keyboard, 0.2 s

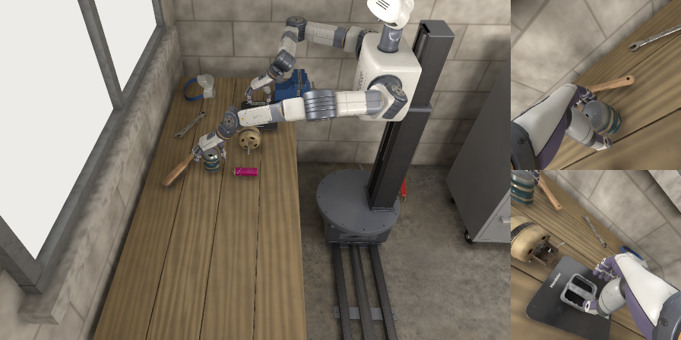R 12 975 1400, 0 100 0, -100 0 4, 55, tips 15 12 124, 21 82 126, 4 82 125, -13 82 121, -27 84 109. L -179 1013 1085, 0 100 0, 100 0 -4, 84, tips 15 3 125, 21 -96 126, 4 -96 125, -12 -97 122, -28 -97 106. Base. Camera 1076, 0 71 71, 100 0 0

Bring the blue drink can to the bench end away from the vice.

-
